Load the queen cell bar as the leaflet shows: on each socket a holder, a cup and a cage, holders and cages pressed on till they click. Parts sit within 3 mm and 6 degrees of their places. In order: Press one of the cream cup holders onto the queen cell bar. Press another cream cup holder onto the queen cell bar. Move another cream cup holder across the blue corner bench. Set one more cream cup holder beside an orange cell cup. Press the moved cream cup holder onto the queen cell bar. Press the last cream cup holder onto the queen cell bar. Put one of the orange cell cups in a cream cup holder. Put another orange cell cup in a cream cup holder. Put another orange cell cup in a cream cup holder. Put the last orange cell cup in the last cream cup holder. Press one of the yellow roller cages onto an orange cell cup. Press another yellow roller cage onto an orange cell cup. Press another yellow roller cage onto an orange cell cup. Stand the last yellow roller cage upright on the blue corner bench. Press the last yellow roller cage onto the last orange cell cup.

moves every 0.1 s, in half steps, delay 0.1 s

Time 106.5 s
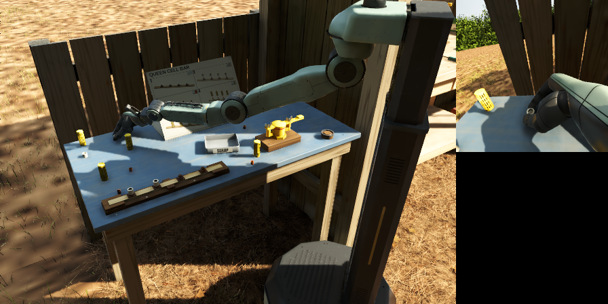C532 R373696600433571479467497595003t522541649i521573650m508553587r487549577e505645557

Ri501491497m500500496r500500497
Rm500500496r500500497
Rm500500496r500500497
Rm500500496r500501497
R501496501
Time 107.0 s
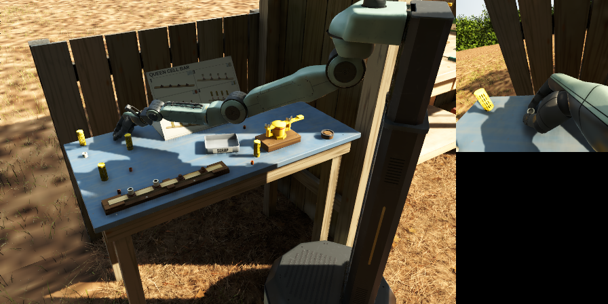C532 R373696600433571479468497595002t522541648i521573650m508553581r487549572e505645557

R501490501m500500497r500501497
R500478500t499508498i501493498m500501497r500501497
R499470499t500505499i500496499
R499466499t501504499i501497499m500501500r500501500
R500468500m500500502r500500502
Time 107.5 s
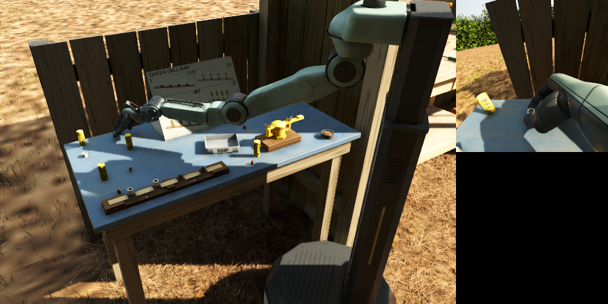C532 R373691600433572480468497595004t520541648i521573650m508554577r487550568e506647557

R500480500m500499503
Ri500496499r500499502
R500498500
hold
R503498500500502500500
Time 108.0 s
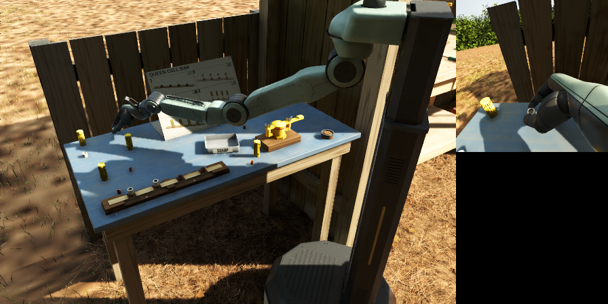C532 R373688600433572480468497595003t521541648i521574650m508553579r487550571e506648557

R513486490501510499500
R526470478501520499500
R536458471500522500500t502505499i501495499m500500501
R544454465500522500500t502506499i501494499
R552454464500522500500t502507498i501492498m500501499r500501499
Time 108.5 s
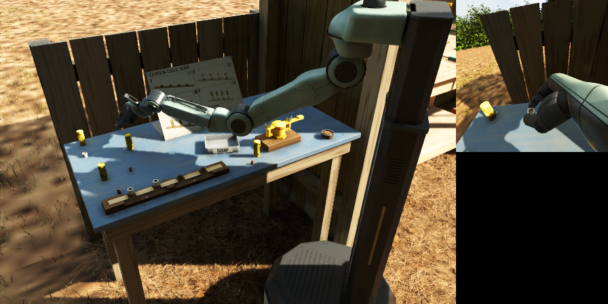C532 R380680595431572489481497598003t521541648i521574650m508553580r487550571e509655551

R560456456500524500500t501507498i501491498m500501497r500501498
R567460449500526500500t500508497i501490497
R573478443499528499500t500509497m500500497r500501498
R576502443499528499500
R572532447501528499500
